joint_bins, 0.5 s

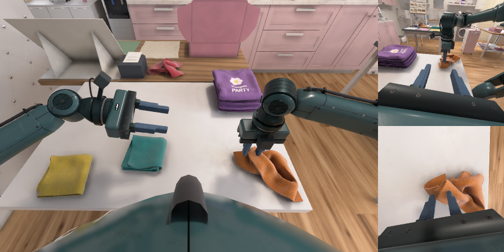R joints 68 51 -78 121 75 -94 70, 378 -190 864, 1 -2 -100, -3 -100 2, 28. L joints 38 56 -46 118 124 -45 -70, 393 64 988, 5 -97 -25, -99 0 -17, 49. Torso joints 363. Base. Head 0 49. Camera 107 0 1288, 66 0 -75, 0 -100 0

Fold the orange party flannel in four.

128 131 128 128 127 127 126 39 128 128 128 128 128 128 128 113 128 128 128 128 128 128
